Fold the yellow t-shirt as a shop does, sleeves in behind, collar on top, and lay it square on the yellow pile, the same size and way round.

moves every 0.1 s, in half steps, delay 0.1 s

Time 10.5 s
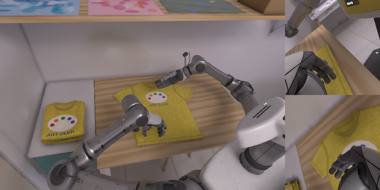C544 R534651436412514455486583554056t513515634i525587635m506587635r489588631e660659432 L526680366500600500402500481057t513486634i525413636m506413636r489412631e446662306

Re502494494 L501500498e503494492
Re503488492 Le504492491
Re504488491 Le506490489
Re504484491 Le507488488
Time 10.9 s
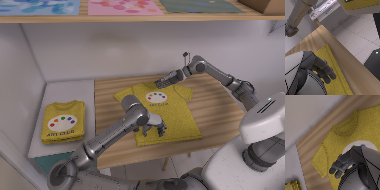C544 R534651436412514455485583554056t513515634i525587635m506587635r489588631e660658431 L526680366500600500402500481057t513486634i525413636m506413636r489412631e447660304

Re506484489 L500500497e508488486
Re504484491 Le507486488
Re504484491 Le507486488
Re502486491 Le506486489
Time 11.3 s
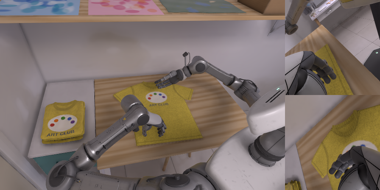C544 R534651436412514455485583554056t513515634i525587635m506587635r489588631e662654429 L526680366500600499402500481057t513486634i525413636m506413636r489412631e448657302

Re500488493 L501498498e506488492
R501498498e501490496 Le505490494
R501496498e500494497 L501496498
Re498498499
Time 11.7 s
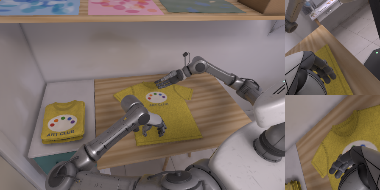C544 R534651436412514455485583554056t513515634i525587635m506587635r489588631e662651427 L526680366500600500402500481057t513486634i525413636m506413636r489412631e449655300

L500498497
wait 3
R500496497499500502500
R497490490495500504500e499500502
R493480482487500508500e498496503
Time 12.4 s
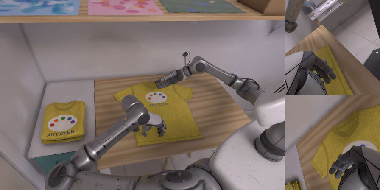C544 R534651436412513455485583554056t513515634i525587635m506587635r489588631e663651427 L526680366500600500402500481057t513486634i525413636m506413636r489412631e449654299

R489468474477500510500e499492504
R487454468468502516500e499488504
R486442462457502517500e501486506
R486432462447504520500e498484506
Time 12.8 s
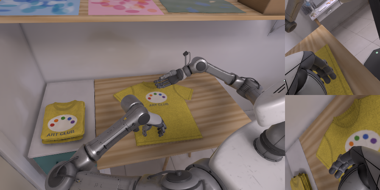C544 R532645432411500454479589541056t513515634i525587635m506587635r489588631e663649428 L526680366500600500402500481057t513486634i525413636m506413636r489412631e449654299

R487424468437506520500e500482507
R487418478427508520500e500480507
R487416490417510517500e500478507
R490420507409514514500e500476507
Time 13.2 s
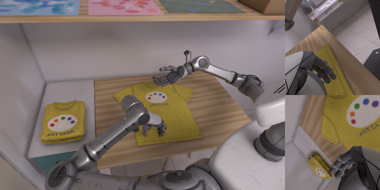C544 R529629426411470465468595502056t513515634i525587635m506587635r489588631e663644429 L526680366500600500402500481057t513486634i525413636m506413636r489412631e449654300

R491430526400520509500e502476507
R489448544394524505500e502474507
R488468562390526499500e504474505
R492494574389530494500e504472505
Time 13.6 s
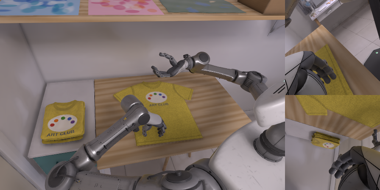C544 R527614432412453505458573446056t513515634i525587635m506587635r489588631e664638431 L526680366500600500402500481057t513486634i525413636m506413636r489412631e449654300

R495522582388534488500e505476504
R501550584388536482500e505474504
R508576579390538479500e506476502
R517594571395540476500e506474502
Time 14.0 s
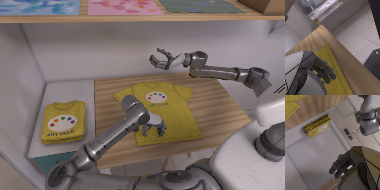C544 R526619451416484552446521419056t513515634i525587635m506587635r489588631e666632432 L526680366500600500402500481057t513486634i525413636m506413636r489412631e449654299

R526608555401542472500e506472502
R535614537407540470500
R541612521416540471500
R546604512426538472500e504480501
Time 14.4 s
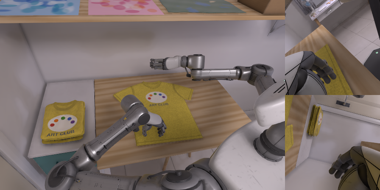C544 R531642463435541564425479438056t513515634i525587635m506587635r489588631e668626432 L526680366500600500402500481057t513486634i525413636m506413636r489412631e449654300

R547594501436534472500
R543580493448528476500
R538564489459522479500
R530546487469516484500
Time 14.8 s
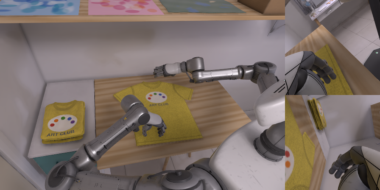C544 R541664464461578549409473470056t513515634i525587635m506587635r489588631e669623432 L526680366500600500402500481057t513486634i525413636m506413636r489412631e449654299

R520526490480510490500
R510512493489506494500
hold
R500498497
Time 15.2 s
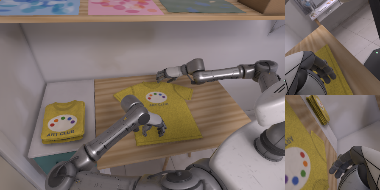C544 R546672462471588538405476482056t513515634i525587635m506587635r489588631e670620432 L526680366500600500402500481057t513486634i525413636m506413636r489412631e449654299

hold
hold
R475502503495500494500
R447506510490498490500
R429510514487498488500
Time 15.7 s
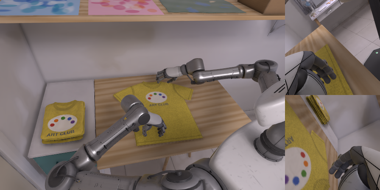C544 R543672463473590536404478483056t513515634i525587635m506587635r489588631e663619434 L526680366500600500402500481057t513486634i525413636m506413636r489412631e449654299

R432510514487498485500
R435508513486498485500 L501498498
R435508513487498488500
R433510512487498488500
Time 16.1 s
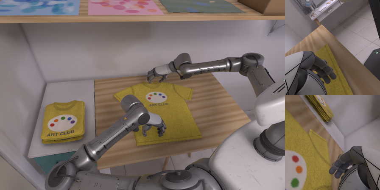C544 R531675465481594527403485483056t513515634i525587635m506587635r489588631e649615438 L526680366500600500402500481057t513486634i525413636m506413636r489412631e449654300

R432510514488498486500
R434508515488498486500
R434508515487498488500
R435508513487498488500
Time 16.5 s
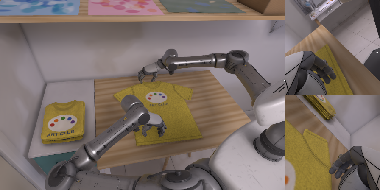C544 R517678468490598517402493482056t513515634i525587635m506587635r489588631e629614439 L526680366500600500402500481057t513486634i525413636m506413636r489412631e449654300

R439508511488500486500
R461504505493500492500
hold
hold
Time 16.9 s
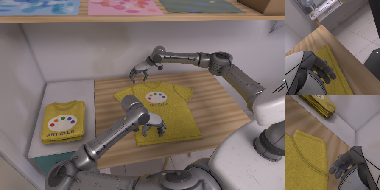C544 R505680470498600508402500481056t513515634i525587635m506587635r489588631e609616436 L526680366500600500402500481057t513486634i525413636m506413636r489412631e449654300

R506498499
hold
hold
R501512496498500499500t500501500r500498500 L501512498t500499500m500501499r500503500
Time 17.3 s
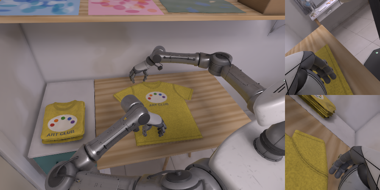C544 R506680470498600509402499482056t513515634i525587635m506587635r489588631e610616436 L526680366500600500402500481057t513486634i525413636m506413636r489412631e449654300

R504526495496500499500t500507500i500496500m500498500 L501526498501500498500t500493499i500503499m500503499
R504532495494500501500t500502500i500499500m500499500r500499500 L501534498t500498500i500501499m500502499r500501500
R502530497496500502500t500504500i500498500m500499500r500499500 L501530498501500498500t500496500i500502499m500501500r500501500
R501524496497500500500t500498500m500499500 L501524498t500501500
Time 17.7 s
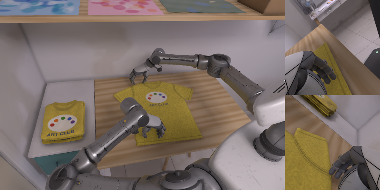C544 R506684470498600506402499482051t513519634i525585635m506586635r489586631e609620436 L526684366501600500402501481051t513482633i525415635m506415635r489415631e450657298

R502518497497500500500 L501518498501500498500t500501500i500501500
R502510497m500499500 L501514498
R502510497 L503510500
R502508497497500500500 L503508500
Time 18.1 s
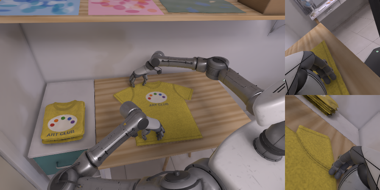C544 R506689470498600504402498482052t513517634i525585635m506585635r489586631e608623435 L526689366502600501402502481051t513483634i525416635m506415635r489415631e451659296

R502506497 L501506498
hold
L501500498
hold
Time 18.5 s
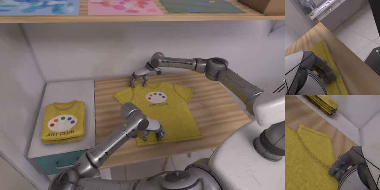C544 R506690469497600503402498481052t513517634i525585635m506585635r489586631e608624435 L526690366502600501402502481052t513483634i525416635m506415635r489415631e451660295

hold
Lt500500501
hold
L504500498
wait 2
Rt500501501
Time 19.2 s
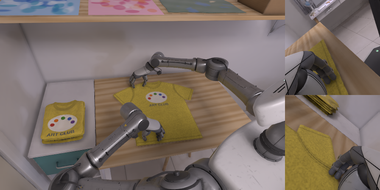C544 R506690469498600503402498482052t513517634i525585635m506585635r489586631e608624435 L526690366502600501402502481052t513483635i525416635m506415635r489415631e451660295

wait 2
R501504498 L500502500t500500499
R501506498 L500504500
hold
Rt500500499 L501504498
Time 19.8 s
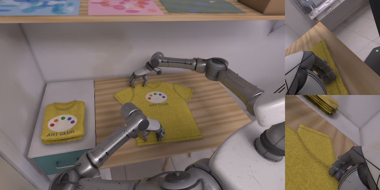C544 R506690469498600503402499482052t513517635i525585635m506585635r489586631e607624435 L526690366502600501402502481052t513483634i525416635m506415635r489415631e451660295

hold
Li500500501
hold
Rt500502500i500499500m500498500r500498500 Lt500499501i500501501m500501501r500502500
Rt501505500i500495500m500495500r500495500 Lt501495501i500504500m500504501r500505500
Rr500495500 Li500506499m500505500
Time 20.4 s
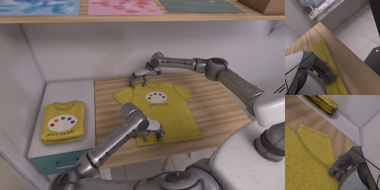C544 R506690469498600503402498482052t513517634i525585635m506585635r489585631e607624435 L526690366502600501402502481052t513483634i524416636m506415635r489415631e451660295

Rm500495500r500495500 Li500506500m500506500r500505500
Ri500496500m500495500r500495500 Lt501495500i500505500m500506500r500505500
Rt501504500i500496500m500495500r500495500 Lt501495500i500505500m500505500r500505500
Ri500496500m500495500r500495500 Lt501494500i500506500m500506500r500505500
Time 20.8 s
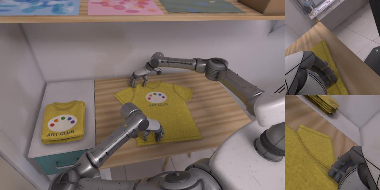C544 R506690469498600503402498482044t513519634i525580635m506579635r489579631e607624435 L526690366501600501402502481044t513482635i524422636m506421636r489422631e451660295

Rt501504500i500496500m500495500r500495500 Lt501494500i500506500m500506500r500505500
Rt501504500i500496500m500495500r500495500 Lt501493500i500505500m500506500r500505500
Rt501505500i500496500m500495500r500495500 Lt501493500i500506500m500506500r500505500
Ri500496500m500495500r500495500 Lt501492500i500506500m500506500r500505500
